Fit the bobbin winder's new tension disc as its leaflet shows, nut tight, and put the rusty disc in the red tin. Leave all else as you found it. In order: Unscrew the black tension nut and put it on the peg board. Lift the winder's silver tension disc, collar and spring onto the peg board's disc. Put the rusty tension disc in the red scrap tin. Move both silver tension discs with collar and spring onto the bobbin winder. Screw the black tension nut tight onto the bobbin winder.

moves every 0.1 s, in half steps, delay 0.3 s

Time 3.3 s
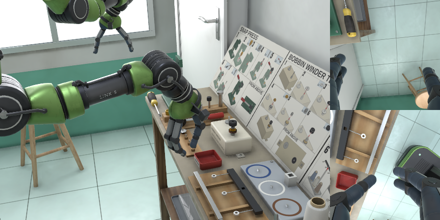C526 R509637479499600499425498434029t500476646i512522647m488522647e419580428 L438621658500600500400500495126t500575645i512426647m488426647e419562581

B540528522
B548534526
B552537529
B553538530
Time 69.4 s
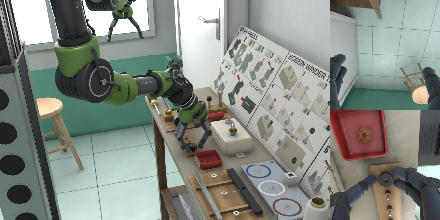C526 R514669536498600500403498477029t500477646i512523647m488523647e453582465 L445621702500600500403500477126t500575645i512426647m488426647e439562622

hold
Rt500505500i500494500
Rt500505500i500494500m500495500
Rt500506500i500494500m500495500
Rt500501500i500498500m500499500
Rt500504498i500497498m500498499
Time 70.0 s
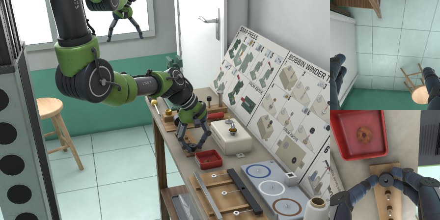C526 R514669536498600500403498477020t500481646i512517647m488518647e453582465 L445621702500600500403500477126t500575645i512426647m488426647e439562622

Rt500507496i500494497m500495498
Rt500510496i500493497m500493497
Rt500508497
R498496498i500493498
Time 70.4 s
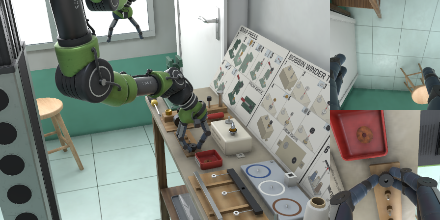C526 R514669536498600500403498477017t500483645i512516647m488517647e453582465 L445621702500600500403500477126t500575645i512426647m488426647e439562622

R498492498m500493498
R498486498t500508497i500494498
R498480498
R498472500
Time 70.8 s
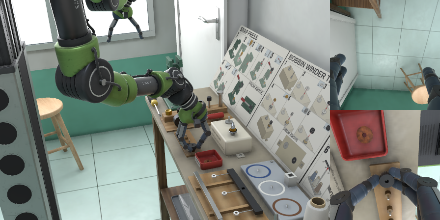C526 R514669536498600500403498477015t500484645i512514646m488517646e453582464 L445621702500600500403500477126t500575645i512426647m488426647e439562622

R498464498
R500448498
R506430499
R524418501
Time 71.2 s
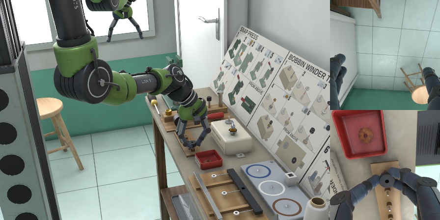C526 R514665536498600500403498477015t500484645i512514646m488517647e452582463 L445621702500600500403500477126t500575645i512426647m488426647e439562622

R551412503t500507498m500492497
R581422504
R607438506
R621458507t500506498i500497499
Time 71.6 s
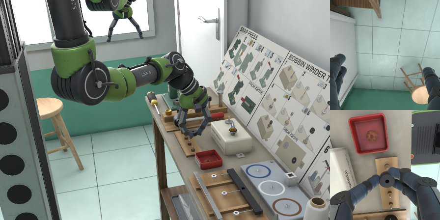C526 R517654536498600500403498477014t500484645i512514646m488517647e452582462 L445621702500600500403500477126t500575645i512426647m488426647e439562623

R623472508t500505498i500498499m500494498
R607486506
R579500504t500506498i500497499
R549508499t500507498i500495499m500493498
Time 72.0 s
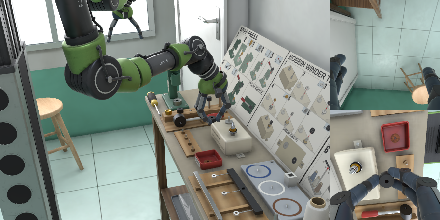C526 R535646537498600500403498477015t500484645i512514646m488517646e460581471 L445621702500600500403500477126t500575645i512426647m488426647e439562623

R525508499t500508498
R509504498i500494498
Rm500492497
hold
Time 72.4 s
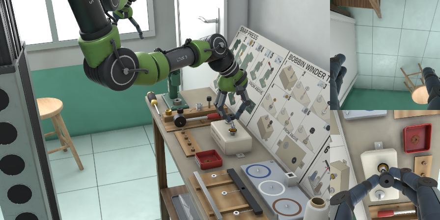C526 R546646538498600499403498477015t500483645i512515647m488517646e466579475 L445621702500600500403500477126t500575645i512426647m488426647e439562622

Rt500508497
hold
hold
R499502496
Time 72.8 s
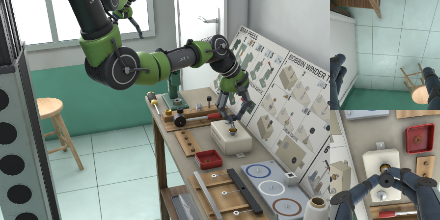C526 R546646538498600499403498477015t500484645i512514647m488517646e467579476 L445621702500600500403500477126t500575645i512426647m488426647e439562622

R499504496
R501508496
R501508496
R500510498
R498510498
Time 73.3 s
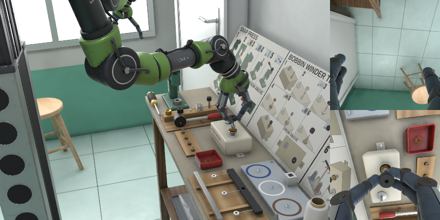C526 R547647538498600500403498477015t500484645i512514647m488517646e467579476 L445621702500600500403500477126t500575645i512426647m488426647e439562622

R498508498
hold
hold
hold
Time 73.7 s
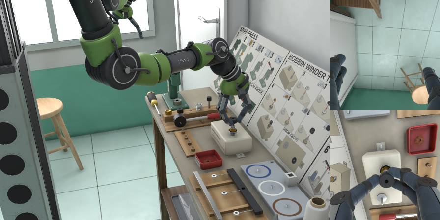C526 R547649538498600499403498477015t500484645i512514647m488517646e468579476 L445621702500600500403500477126t500575645i512426647m488426647e439562622

R498502498t500509497i500493498m500491497
R498506498500506500500t500512495i500492497m500489496
R496506499500536500500i500491497
R496502499500572500500
R496500499500602500500
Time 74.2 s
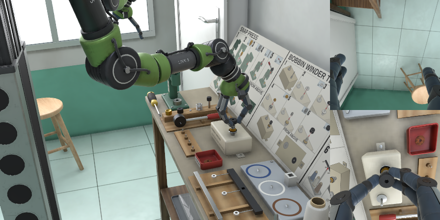C526 R547650538498600500403498478015t500484645i512514647m488517646e468579476 L445621702500600500403500477126t500575645i512426647m488426647e439562622

R497498497500614500500
R498496498500620498500
R498496498500614498500
R498496498498584498500
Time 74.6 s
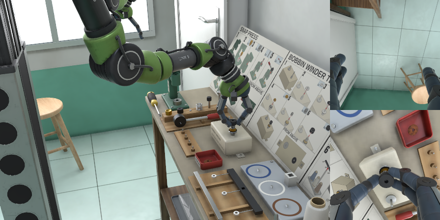C526 R546650538497600501403497523015t500484645i512514646m488516646e471577481 L445621702500600500403500477126t500575645i512426647m488426647e439562622

hold
R500496500
R500496500500506500500
hold
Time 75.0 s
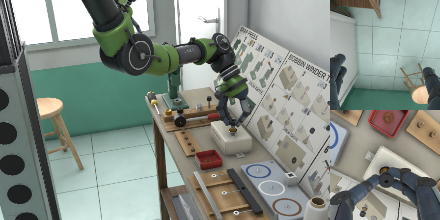C526 R546650538499600501426498567015t500484645i512514646m488516646e476574487 L445621702500600500403500477126t500575645i512426647m488426647e439562622

hold
hold
R500496500500498500500t500506498i500496498m500495498
R500496500502488500500t500499500i500499500m500499500
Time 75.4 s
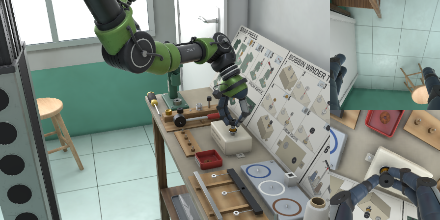C526 R546650538499600501428498569015t500484645i512514646m488516646e476574488 L445621702500600500403500477126t500575645i512426647m488426647e439563622

R500492502502450500500t500498500i500501500m500501500
R494488501502414500500t500497500i500503500m500503500
R476488490500416500500t500497500i500504500m500504500
R453490479500444498500t500495500i500508500m500506500
R438494484500474498500t500496499i500507500m500504500
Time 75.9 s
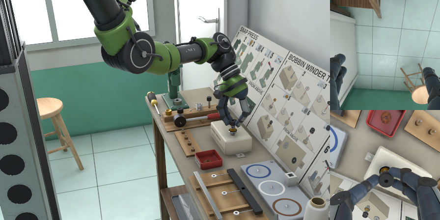C526 R546650538498600502420498559019t500481645i512516647m488517646e474575485 L445621702500600500403500477126t500575645i512426647m488426647e439562622

R434498499t500498499
R445500524500494500500i500502500
R464500543500494500500t500504499
R494500552t500504499m500501500
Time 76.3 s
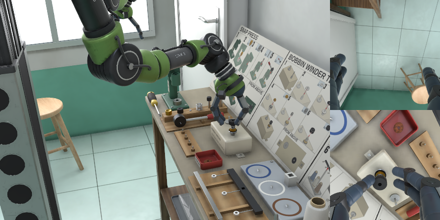C526 R540648536498600501405498531034t500471646i512523647m488522646e465579477 L445621702500600500403500477126t500575645i512426647m488426647e439562622

R522500548502494500500t500502500
R544500524
R551500499502494500500t500500501
R545498471
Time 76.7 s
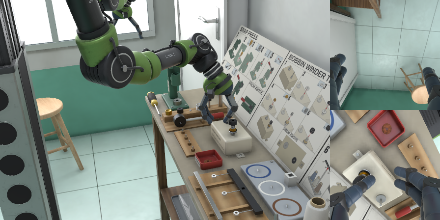C526 R535648542499600500404499528031t500475645i512524647m488523646e466578481 L445621702500600500403500477126t500575645i512426647m488426647e439562623

R530498451500494500500t500497501
R503500441t500496501
R475502441498496502500
R451504462500496500500
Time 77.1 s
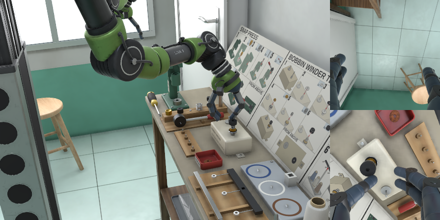C526 R543648543498600501403498525029t500477645i512524647m488524646e470577482 L445621702500600500403500477126t500575645i512426647m488426647e439563622

R441500489500496500500t500504500
R445500518500496500500t500505499
R460500540500494500500t500507499
R488500551500494500500
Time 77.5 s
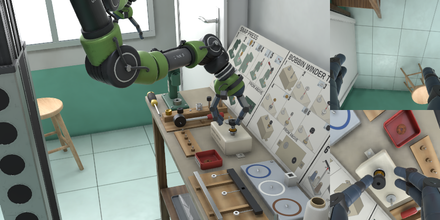C526 R540648535498600501403498523036t500470646i512524647m488524646e464580476 L445621702500600500403500477126t500575645i512426647m488426647e439563622

R516500549500494500500t500503499
R539500527t500500499
R551498503502494500500t500498500
R547498476
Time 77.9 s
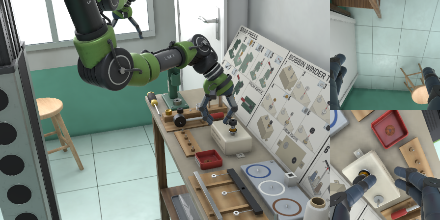C526 R535649541499600500402499520030t500477645i512524647m488524646e465579479 L445621702500600500403500477126t500575645i512426647m488426647e439562623

R535498455500494500500
R507500442t500495502
R479504438498496500500
R453504456500496500500
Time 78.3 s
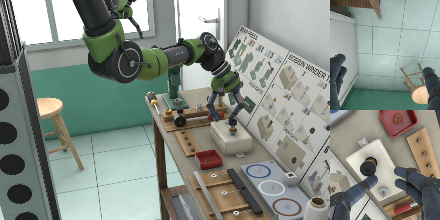C526 R542648543498600501401498517028t500478645i512524647m488524646e469578481 L445621702500600500403500477126t500575645i512426647m488426647e439563622

R441502480500494500500
R444500512t500505499
R457500537500494500500t500506499
R485498550t500506498
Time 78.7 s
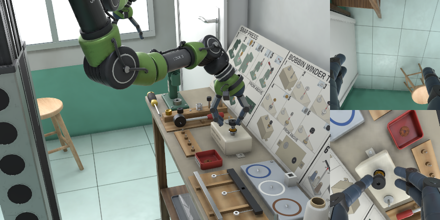C526 R542649535499600501401498515036t500470647i512524647m488524646e465580476 L445621702500600500403500477126t500575645i512426647m488426647e439563622

R513498550500494500500
R538500531500494502500
R551500510t500499500
R548498480502494500500t500498501
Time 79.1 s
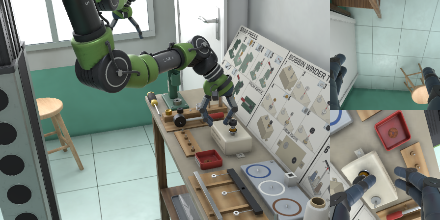C526 R535649540499600500401499512030t500477645i512524647m488524646e464580477 L445621702500600500403500477126t500575645i512426647m488426647e439562623

R536498457t500496501
R511500443500494498500t500495502
R484504437498496500500t500497501
R457504453500496500500
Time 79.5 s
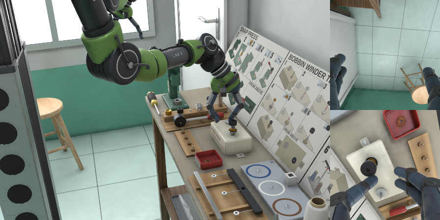C526 R542649543498600501400498508028t500478645i512524647m488524646e468578480 L445621702500600500403500477126t500575645i512426647m488426647e439563622

R442500476500496500500t500503499
R442500509500494500500t500504499
R454500533t500506499
R481500549500494500500t500505499
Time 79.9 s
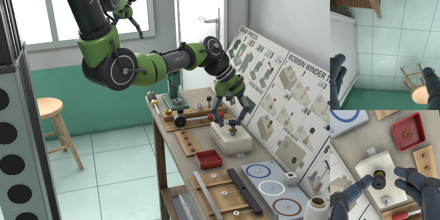C526 R542649535498600500400498506036t500471647i512524647m488524646e465580475 L445621702500600500403500477126t500575645i512426647m488426647e439563622

R509498551500494500500
R533500534500494500500
R548498513500494500500t500499500
R549498484502494500500t500498500
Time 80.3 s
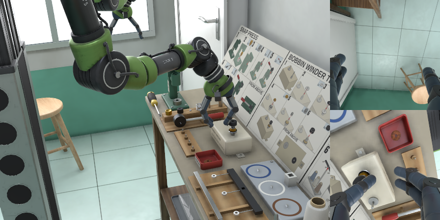C526 R534649539499600500400499503030t500477645i512524647m488524646e463580475 L445621702500600500403500477126t500575645i512426647m488426647e439562623

R541498462
R517500444500496500500t500495501
R490504436500496500500t500496501
R460504450500496502500
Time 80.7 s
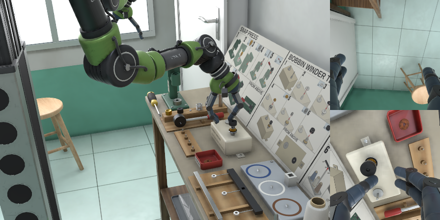C526 R541649543498600500400498500027t500479644i512524647m488524646e467579479 L445621702500600500403500477126t500575645i512426647m488426647e439563622

R443502471500496500500t500502500
R440500503500496500500t500504500
R448500529500494500500t500506499
R474498550500494500500t500506499
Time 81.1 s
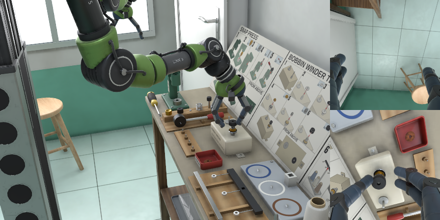C526 R541649534498600501400498497037t500470646i512524647m488524646e462581472 L445621702500600500403500477126t500575645i512426647m488426647e439563622

R501498558500494500500t500503499
R531500544500494502500t500501500
R552500522500494500500t500499500
R558498489500494500500
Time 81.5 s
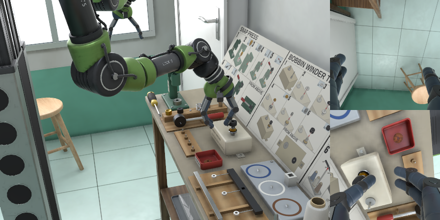C526 R534649538499600500400499494031t500476645i512524647m488524646e462580474 L445621702500600500403500477126t500575645i512426647m488426647e439562623

R551498464500488500500
R537502463502458500500
R522508474500424500500
R513510489500416498500
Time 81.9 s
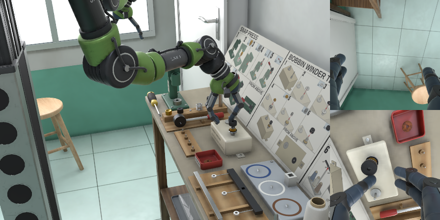C526 R541649543498600500400498491031t500476645i512524647m488524646e466579478 L445621702500600500403500477126t500575645i512426647m488426647e439563622

R509504498501440496500
R504502499502470498500
hold
hold
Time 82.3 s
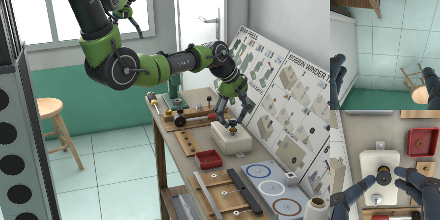C526 R546650538498600499410497457032t500475645i512524647m488524646e467579475 L445621702500600500403500477126t500575645i512426647m488426647e439562622

hold
hold
hold
hold
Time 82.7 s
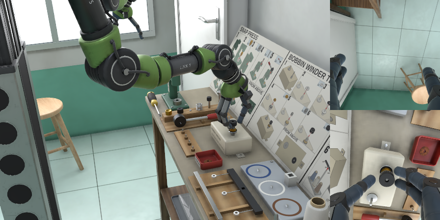C526 R547651538498600499414498449032t500475645i512524647m488524646e467579474 L445621702500600500403500477126t500575645i512426647m488426647e439562623

hold
R497498497
hold
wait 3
R498500498t500505500i500495500m500496500
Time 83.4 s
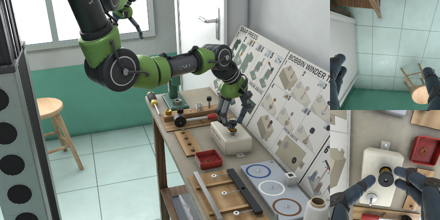C526 R546651538498600499414498450032t500475645i512524647m488524646e467579474 L445621702500600500403500477126t500575645i512426647m488426647e439562622

hold
Rt500505500i500494500m500496500
Rt500505500i500494500m500496500
Rt500505500i500494500m500496500
Rt500499500i500494500m500496500
Ri500499499m500496500
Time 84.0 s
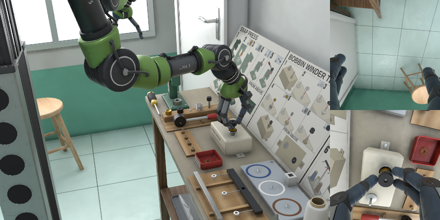C526 R546651538498600499414498450023t500480645i512519647m488520646e467579474 L445621702500600500403500477126t500575645i512426647m488426647e439562622

Rt500502499i500497499m500501500
Rt500515495i500489496m500493498
Rt500527488i500480492m500484493
Rt500534481i500473487m500475488
Rt500532482
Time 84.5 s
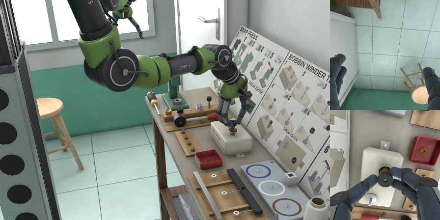C526 R546651538498600499414498450020t500479646i512516647m488516647e467579474 L445621702500600500403500477126t500575645i512426647m488426647e439562622

R497498497500520500500t500529485i500475488m500478490
R497496495500558500500t500529485i500474488
R497496495500596500500t500526487i500476490m500481492
R497498495500626500500t500529484i500474488m500479490
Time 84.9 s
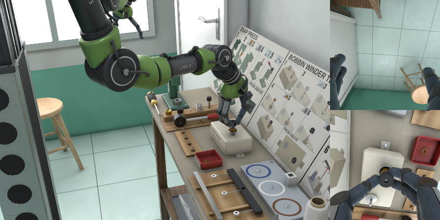C526 R546651538498600499414498450014t500484644i512516647m488515646e467579474 L445621702500600500403500477126t500575645i512426647m488426647e439562622

R497498495498642498500t500531483i500473487m500478490
R497498495498650498500
R497496495498654498500
R497496495498654498500i500474487
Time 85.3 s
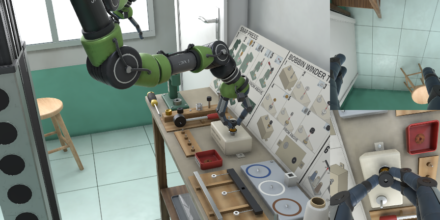C526 R546651538497600500400497498014t500483644i512515647m488514646e470578479 L445621702500600500403500477126t500575645i512426647m488426647e439563622

R497496497498654500500
R497496497498654500500
R497496497498654502500
R497496497498654502500
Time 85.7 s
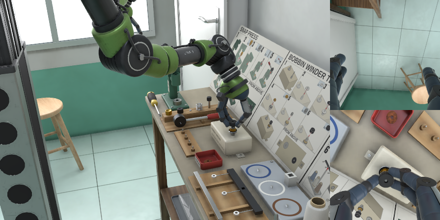C526 R546651538499600503432497573014t500484644i512514647m488515646e478572489 L445621702500600500403500477126t500575645i512426647m488426647e439563622

R497496497500654502500
R497496497500654502500
R498496500500654502500
R498496500500654502500
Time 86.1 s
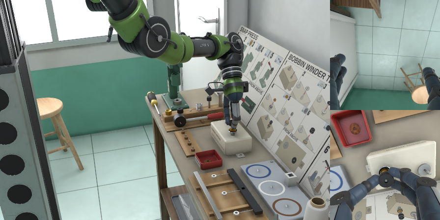C526 R546651538501600503499497600014t500484644i512514646m488514646e487566496 L445621702500600500403500477126t500575645i512426647m488426647e439563622

R498496500500654502500
R498496500502654502500
R500496498502654502500
R500496498502654502500
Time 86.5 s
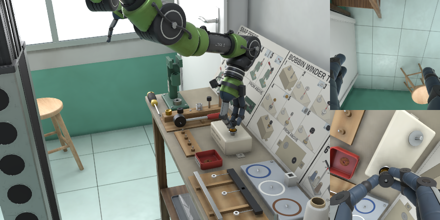C526 R546651538503600502574497567014t500484644i512514646m488514646e496560498 L445621702500600500403500477126t500575645i512426647m488426647e439563622

R500496498502654502500
R500496498502656500500
R500496498504656501500
R500496498504656501500
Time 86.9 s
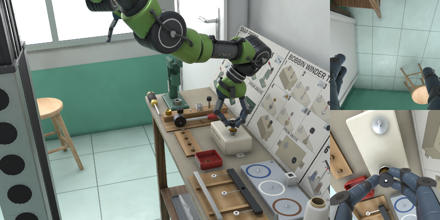C526 R546651538503600499598497479014t500484644i512514646m488514646e493567488 L445621702500600500403500477126t500575645i512426647m488426647e439563622

R501496496504656501500m500477489
R499496496502656500500
R495498495502654500500t500529484i500479489m500474487
R493496494502646498500t500530484i500482491m500472487
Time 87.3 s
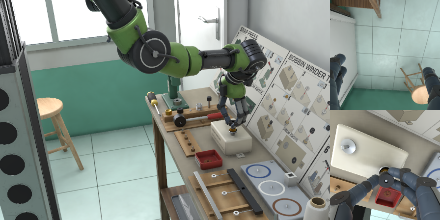C526 R546651539501600497549497413014t500484644i512513646m488516646e481574479 L445621702500600500403500477126t500575645i512426647m488426647e439563622

R493496494503638497500
R495496497503606497500
Rt500529483i500485491m500475488
R489496502502528498500
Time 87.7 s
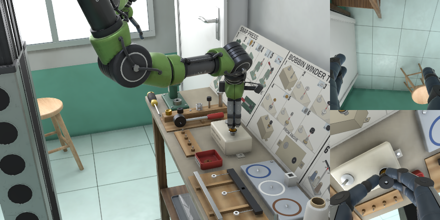C526 R547651538499600497478496402013t500484644i512509645m488517646e473578475 L445621702500600500403500477126t500575645i512426647m488426647e439563622

Rt500529483i500490494m500473487
R489496502
hold
Rt500519491i500494497m500481493
